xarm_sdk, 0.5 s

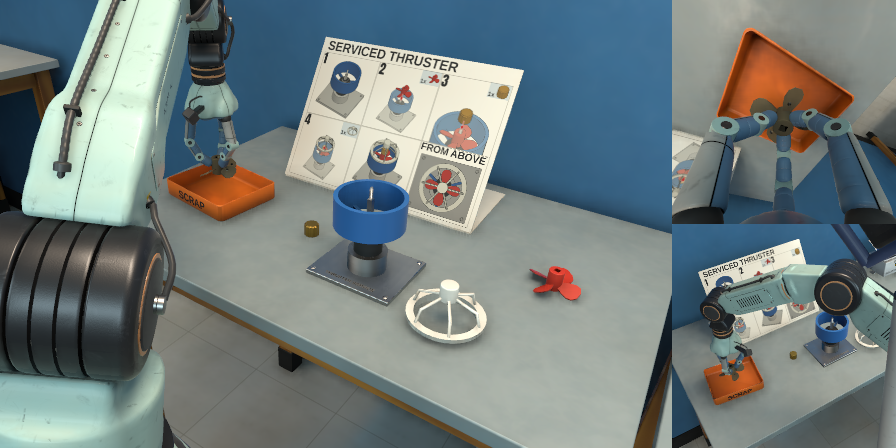R 334 529 83, 1 0 -100, -20 98 0, 18, tips 0 -17 146, 14 8 146, -15 8 146. Base. Camera -88 -391 521, 53 68 -51, 80 -60 2
arm.set_servo_cartesian([334.2, 529.0, 83.4, 179.9, 0.6, -168.2])
arm.set_gripper_position(106)
arm.move_thumb(0.0, -17.4, 145.6)
arm.move_index(13.6, 7.9, 146.2)
arm.move_middle(-15.4, 8.4, 145.8)
base.move(0.0, 0.0, 0.0)

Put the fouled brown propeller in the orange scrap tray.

arm.set_servo_cartesian([334.5, 529.1, 60.2, 179.8, 0.6, -168.2])
arm.set_gripper_position(19)
arm.move_thumb(0.0, -3.2, 138.3)
arm.move_index(-4.6, -3.8, 134.2)
arm.move_middle(4.1, -2.1, 134.4)
